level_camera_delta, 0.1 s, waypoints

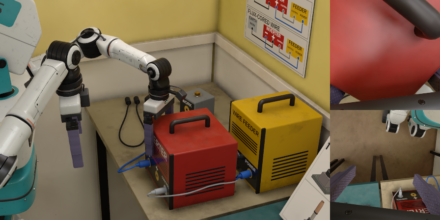R -222 736 1186, 3 99 10, -15 -10 98, 128. L -18 944 1545, 0 100 0, -44 0 -90, 128. Base. Camera 1066, 0 47 88, 100 0 0

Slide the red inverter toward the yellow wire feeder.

R502501499500500501500 L440500540501506503500 B500500500
